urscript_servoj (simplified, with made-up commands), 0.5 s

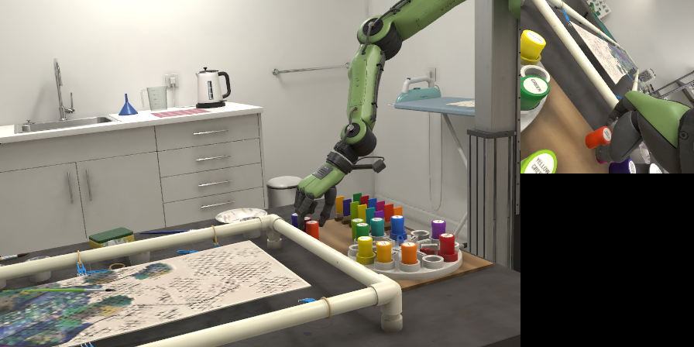R joints -39 55 66 -35 95, 125 -692 55, -20 -19 -96, 40 -91 10, 26, tips 15 19 124, 15 75 125, 6 44 74, -10 40 66. Torso joints 864. Base. Camera 1370 -1036 450, -96 18 -21, 20 98 -7
servoj([-0.6806, 0.9549, 1.1474, -0.6151, 1.6608])
rq_move(187)
set_thumb([0.015, 0.019, 0.124])
set_index([0.015, 0.075, 0.125])
set_middle([0.006, 0.044, 0.074])
set_ring([-0.010, 0.040, 0.066])
set_torso([0.864])
set_base([0.000, 0.000, 0.0000])

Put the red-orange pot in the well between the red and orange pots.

servoj([-0.6694, 0.9459, 1.1362, -0.6111, 1.6482])
rq_move(205)
set_thumb([0.015, 0.024, 0.124])
set_index([0.015, 0.070, 0.125])
set_ring([-0.010, 0.040, 0.065])
set_torso([0.865])
set_base([0.000, 0.000, -0.0005])
